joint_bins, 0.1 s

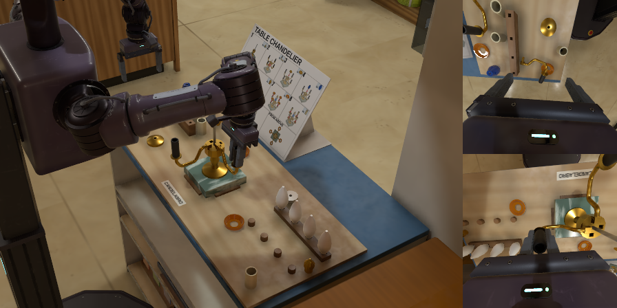R joints 106 27 -119 96 -70 17 -24, 472 -125 971, -10 0 -99, -2 100 0, 21. L joints 132 71 -138 114 -77 8 -142, 410 365 1008, 0 0 -100, -100 0 0, 110. Torso joints 790. Base. Camera -199 -1228 2022, 40 67 -62, 86 -50 1

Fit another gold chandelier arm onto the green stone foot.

128 128 128 128 128 128 128 0 128 128 128 128 128 128 128 255 128 128 128 128
